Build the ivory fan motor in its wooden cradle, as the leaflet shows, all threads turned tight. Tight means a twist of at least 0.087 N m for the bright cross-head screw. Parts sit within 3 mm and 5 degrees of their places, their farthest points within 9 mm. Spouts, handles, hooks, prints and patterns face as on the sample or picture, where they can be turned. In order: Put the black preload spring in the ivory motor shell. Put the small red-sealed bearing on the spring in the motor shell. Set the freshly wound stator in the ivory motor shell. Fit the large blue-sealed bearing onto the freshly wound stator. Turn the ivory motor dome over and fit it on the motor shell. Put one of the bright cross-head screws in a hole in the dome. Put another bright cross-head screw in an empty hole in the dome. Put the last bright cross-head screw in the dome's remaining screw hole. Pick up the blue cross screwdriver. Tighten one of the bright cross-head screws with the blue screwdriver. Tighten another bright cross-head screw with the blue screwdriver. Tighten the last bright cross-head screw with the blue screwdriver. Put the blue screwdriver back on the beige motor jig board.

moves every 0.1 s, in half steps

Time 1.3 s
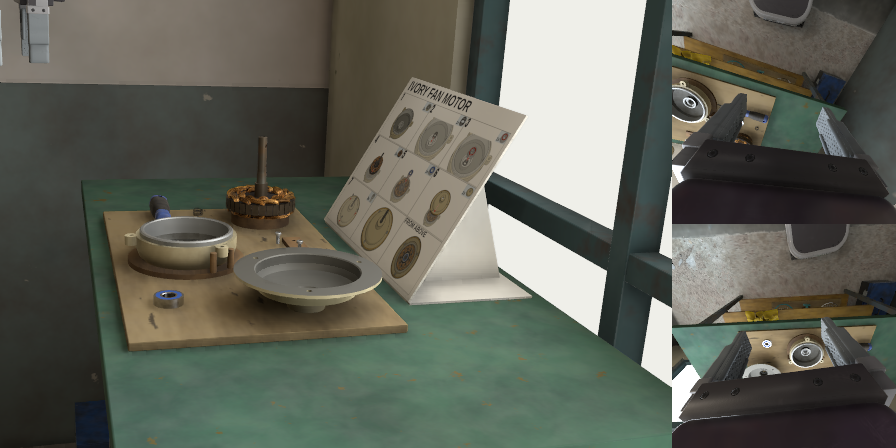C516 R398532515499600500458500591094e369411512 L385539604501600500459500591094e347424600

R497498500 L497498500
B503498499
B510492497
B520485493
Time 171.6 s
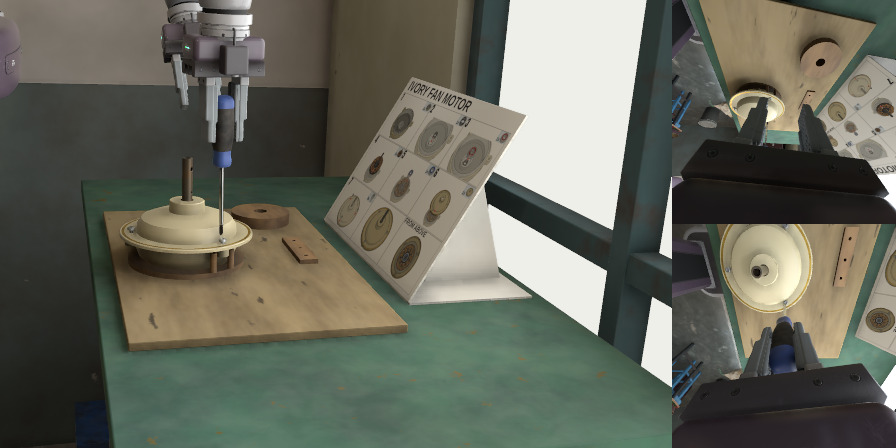C516 R466557538500600500583500556027e433442514 L450555610521589461595490529042e399455602

R500498497500390500500
R501498498501388498500
R500496500501388498500
R500496500498388499500
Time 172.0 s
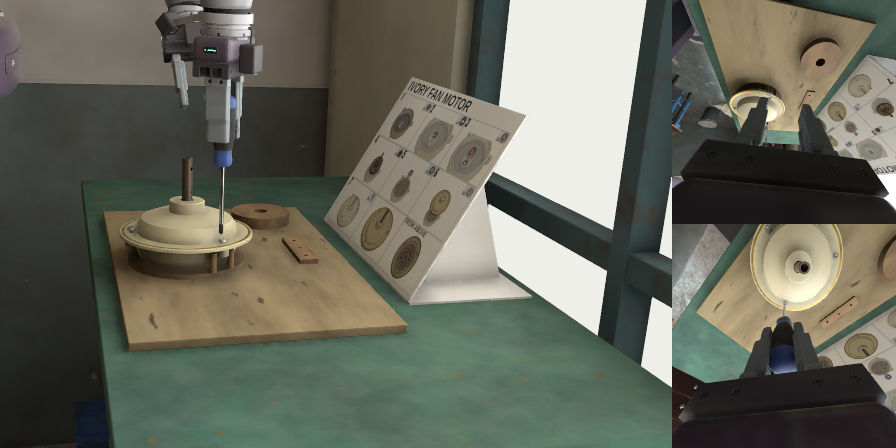C516 R466557538500600500515500599027e434442514 L450555610521589461595490529042e399455602

R500498500498390499500
R500498500500390500500
R499498502500388500500
R499498502500388500500
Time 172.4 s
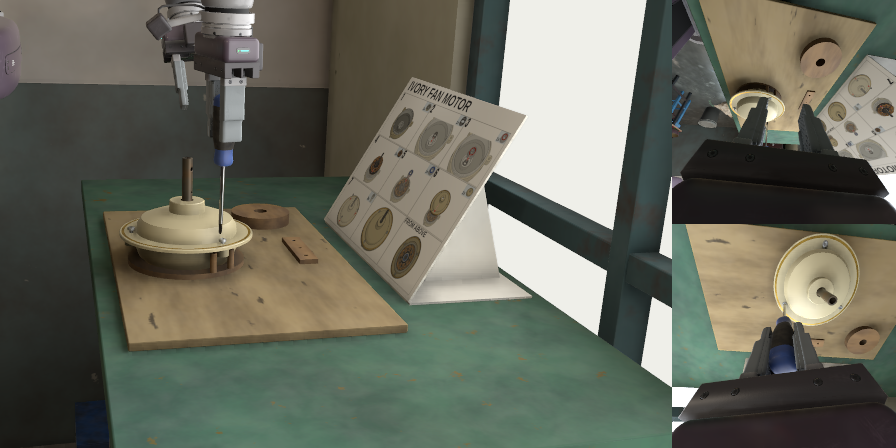C516 R466557539500600500438500578027e434442514 L450555610521589461595490529042e399455602

R497498500501388498500
R497496500501390498500
R496496502498388499500
R496498502498388499500
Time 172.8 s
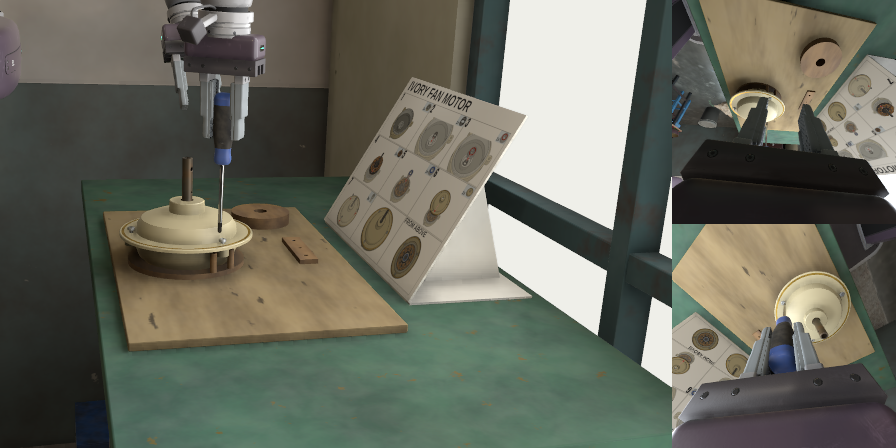C516 R466556539500600500400500507027e433442514 L450555610521589461595490529042e399455602

R494498500501388498500
R494498500501390498500
R494496500498388499500
R494498498498388499500
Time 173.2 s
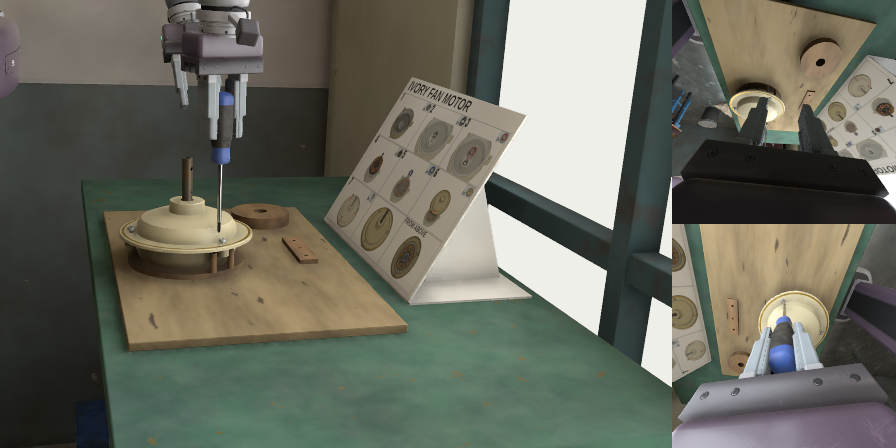C516 R465556540500600500427500431027e433441515 L450555610521589461595490529042e399455602

R494498498500392500500
R496498499500412500500
R496496499500436500500
R497498497500466500500
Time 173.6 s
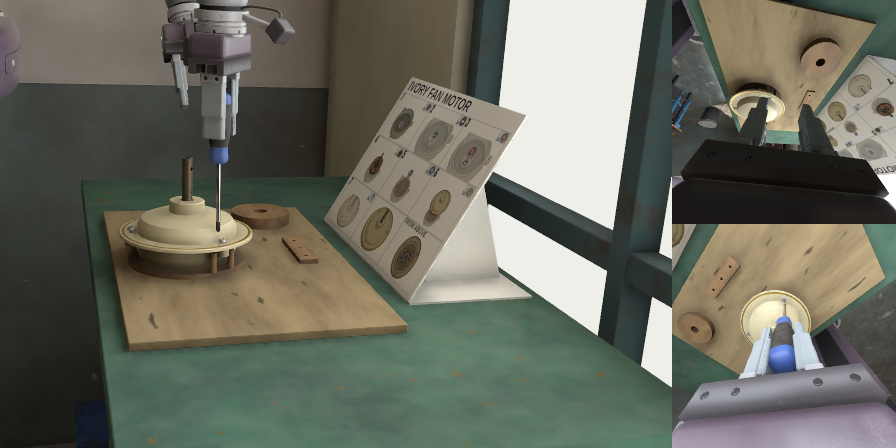C516 R464556540500600500477500403027e432441515 L450555610521589461595490529042e399455602

hold
hold
R498498499
hold
R505502497
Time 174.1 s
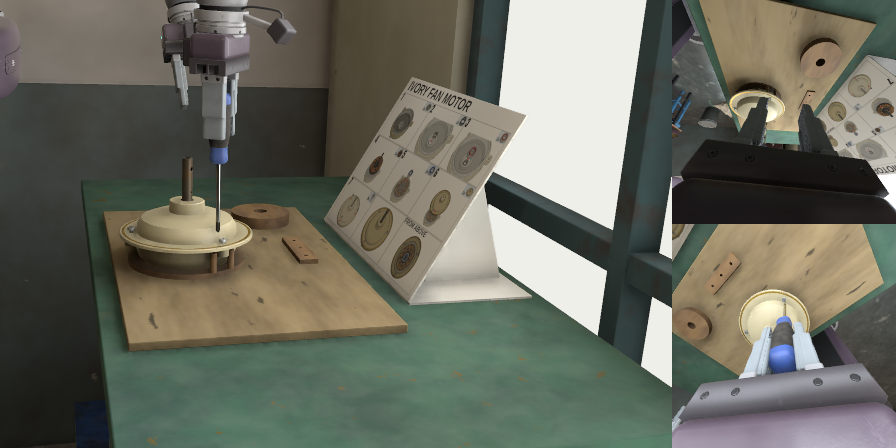C516 R464556540500600500478500402027e432441515 L450555610521589461595490529042e399455602

R511506496501504498500
R508510497501506498500
R503512497500510500500
R498510499500530500500
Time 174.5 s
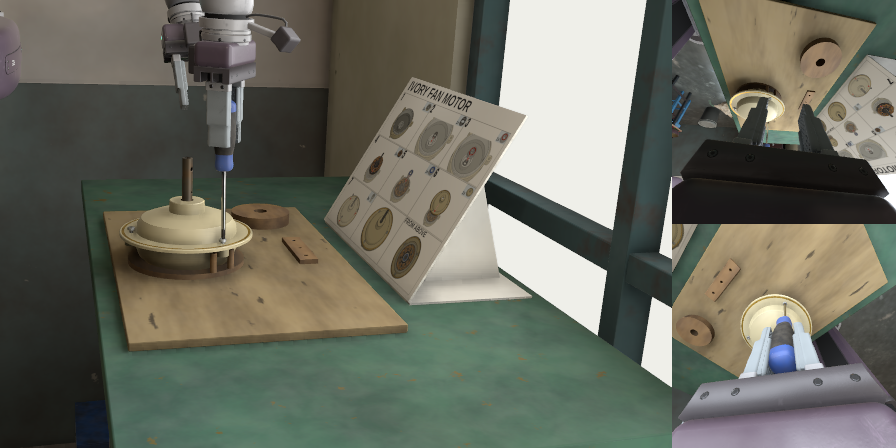C516 R466559540500600500471500404027e434443515 L450555610521589461595490529042e399455602

R498506499500554500500
R501502498500582500500
R503502497502606501500
R502502494501620498500
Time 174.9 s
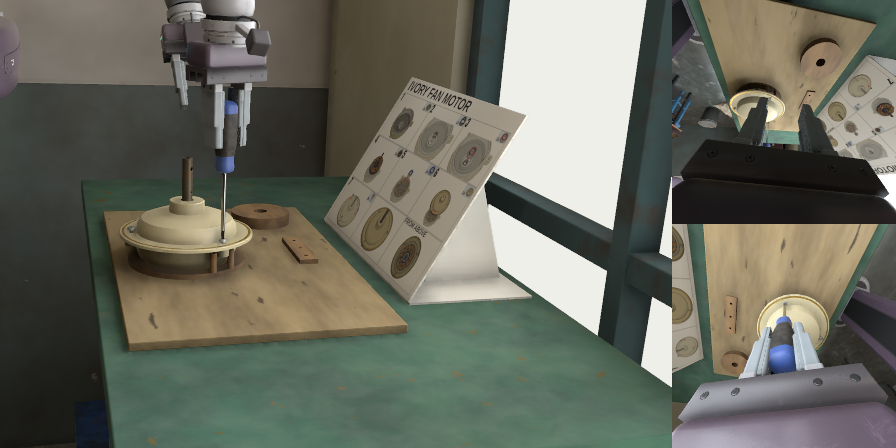C516 R467559540500600500419500441027e435444515 L450555610521589461595490529042e399455602

R502502494501622498500
R502502494500622500500
R501502493500620500500
R500502494500620500500
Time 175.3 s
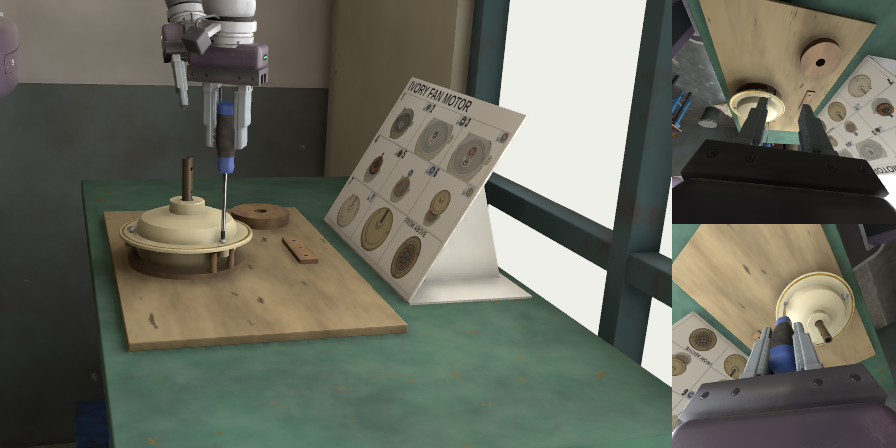C516 R467559539500600501403500526027e435443515 L450555610521589461595490529042e399455602

R498502493498622499500
R497502495500622500500
R497502495500620500500
R497502495499620502500
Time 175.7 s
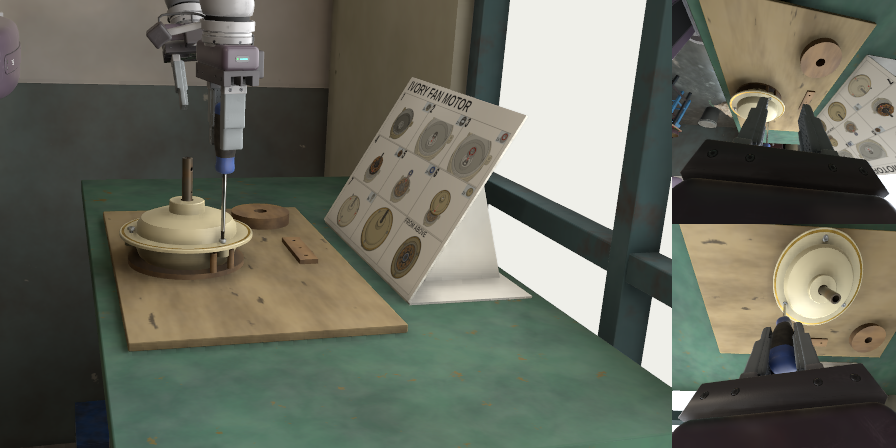C516 R467559538500600500460500592027e435443515 L450555610521589461595490529042e399455602

R497502495499620502500
R494502495500622500500
R494502495500622500500
R494502498500622500500
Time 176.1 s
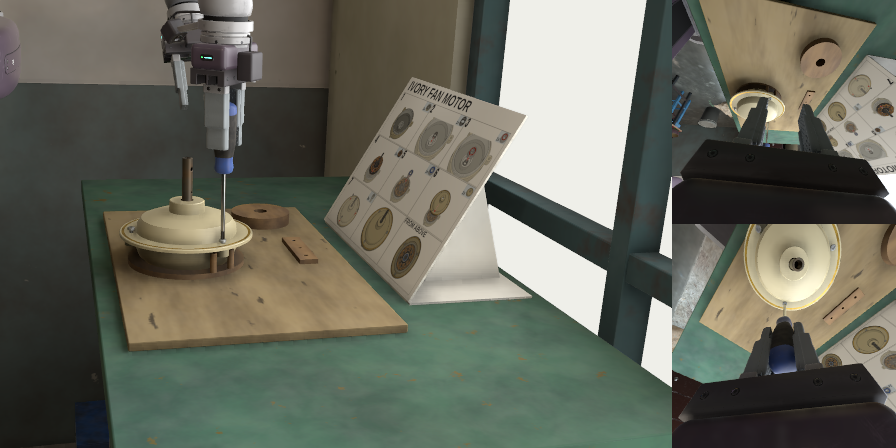C516 R466559538500600500546500589027e435443515 L450555610521589461595490529042e399455602

R494502498500622503500
R496502499502620501500
R496502499502622501500
R496502502502622501500
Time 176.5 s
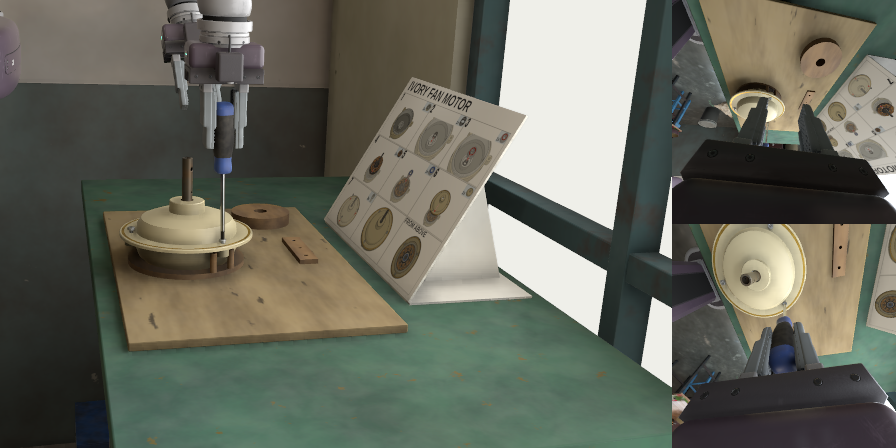C516 R466559538500600500598500520027e434443515 L450555610521589461595490529042e399455602

R496502502502616501500
R497502500502596501500
R497502500502570501500
R498494499500538500500
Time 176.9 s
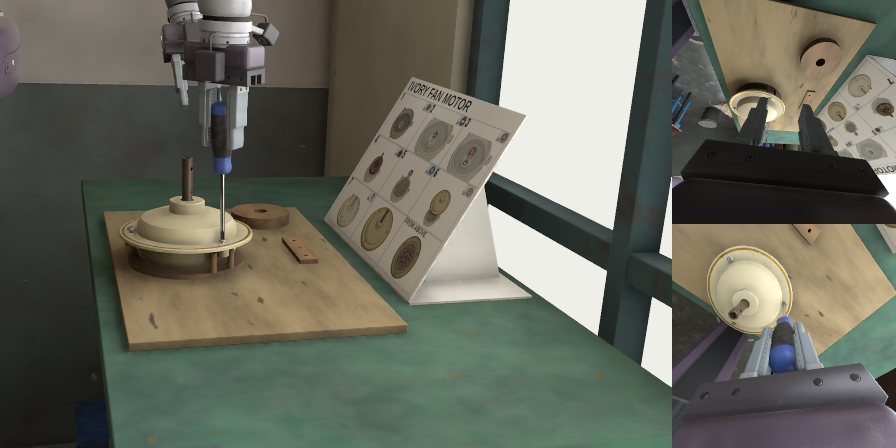C516 R466559539500600500591500458027e435443515 L450555610521589461595490529042e399455602

R497488497500510500500
R497486497500480500500
R497490497500454500500
R498494496500424500500
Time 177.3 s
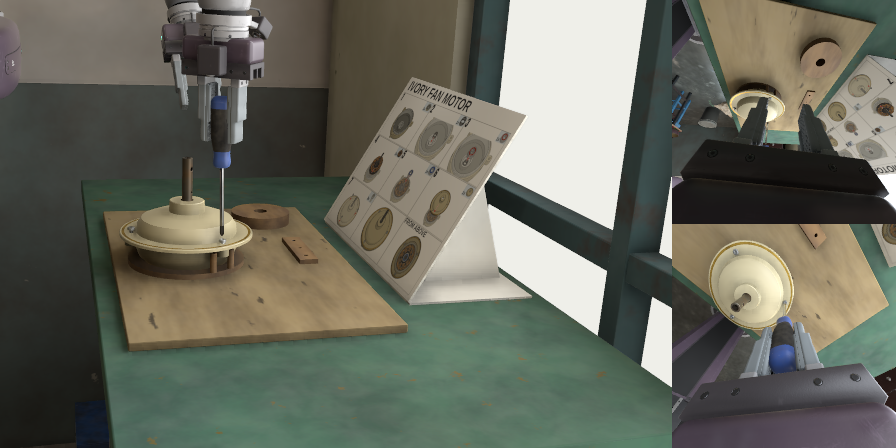C516 R465557539500600500598500479027e434442514 L450555610521589461595490529042e399455602

R500496494500400500500
R500498494500392500500
R498498496500390500500
R500498497500388500500
